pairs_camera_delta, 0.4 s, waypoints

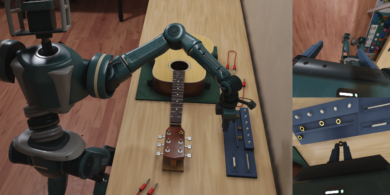R 311 116 1471, 3 77 64, -5 64 -76, 13. L -572 -406 1700, 2 76 65, 96 16 -23, 110. Base. Camera 1119, -2 -76 -65

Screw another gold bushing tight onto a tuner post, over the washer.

R: position x=-80 y=-4 z=-63 rotation rx=-0.9 ry=-22.1 rz=-17.9 grip=-13 | L: position x=+0 y=+0 z=+0 | base forward=+0 left=+0 turn_left=+0.0
